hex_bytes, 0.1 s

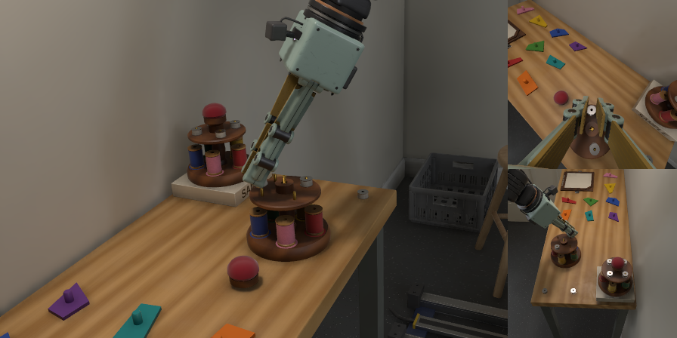R -26 347 814, -52 85 -4, -9 -1 100, 18. Camera 487, -4 39 92, 100 9 0

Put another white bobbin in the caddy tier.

7F77FC811800800800F08
